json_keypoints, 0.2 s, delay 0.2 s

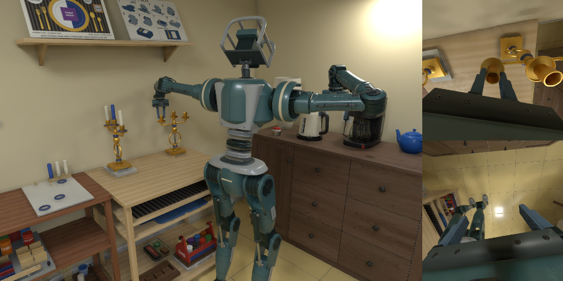R 300 -335 409, 0 0 -100, 0 -100 0, 110. L 158 780 293, 0 0 -100, 85 -52 0, 29. Base. Camera -1143 -745 696, 74 61 -28, 63 -77 -2
{"right": {"points": [299.8, -335.2, 529.1, 299.8, -269.8, 409.4, 299.9, -399.8, 408.9]}, "left": {"points": [158.1, 779.4, 412.9, 179.1, 766.8, 292.9, 137.5, 792.2, 292.9]}, "base": [0.0, 0.0, 0.000]}

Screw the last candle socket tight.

{"right": {"points": [299.5, -335.5, 529.2, 299.5, -270.1, 409.4, 299.6, -400.1, 408.9]}, "left": {"points": [156.8, 780.4, 412.8, 159.2, 762.2, 292.8, 154.9, 798.6, 292.8]}}
